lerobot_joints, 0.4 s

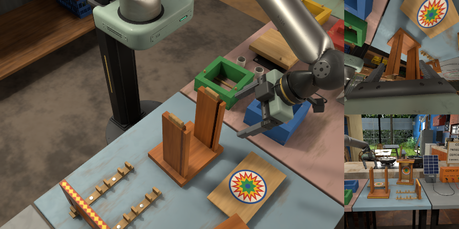R joints 1 63 -32 46 -1 101 115, 604 -218 210, -55 -29 -78, 62 -77 -16, 97. Torso joints 592. Camera 816 -710 831, -42 47 -78, 75 67 0
{"j1.pos": 1.0, "j2.pos": 62.9, "j3.pos": -31.6, "j4.pos": 46.2, "j5.pos": -1.0, "j6.pos": 101.4, "j7.pos": 114.8, "grip.pos": 88, "t1.pos": 591.7}

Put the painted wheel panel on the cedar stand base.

{"j1.pos": -3.1, "j2.pos": 65.6, "j3.pos": -28.7, "j4.pos": 46.0, "j5.pos": -11.7, "j6.pos": 93.9, "j7.pos": 89.8, "grip.pos": 93, "t1.pos": 591.7}
